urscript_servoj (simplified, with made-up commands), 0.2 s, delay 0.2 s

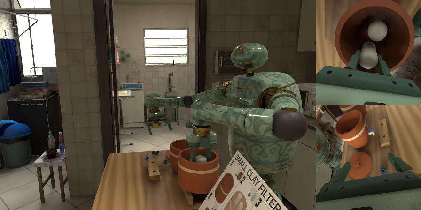R joints 72 43 -62 78 -94 100 -97, 526 -172 161, -19 73 -66, 98 13 -14, 110. L joints 96 65 -88 123 -127 109 -60, 411 286 162, 1 0 -100, -99 -13 -1, 47. Torso joints 300. Base. Camera 635 1065 540, -8 -98 -18, -100 8 -2
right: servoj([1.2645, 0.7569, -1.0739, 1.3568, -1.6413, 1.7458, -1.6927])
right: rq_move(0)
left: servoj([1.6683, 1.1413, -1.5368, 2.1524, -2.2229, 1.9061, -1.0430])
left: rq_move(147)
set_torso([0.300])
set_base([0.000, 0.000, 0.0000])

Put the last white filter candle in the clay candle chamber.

right: servoj([1.2642, 0.7573, -1.0737, 1.3577, -1.6412, 1.7456, -1.6924])
left: servoj([1.6444, 1.1417, -1.5436, 2.1509, -2.2341, 1.8800, -1.0316])
left: rq_move(170)
set_base([0.000, 0.000, -0.0001])
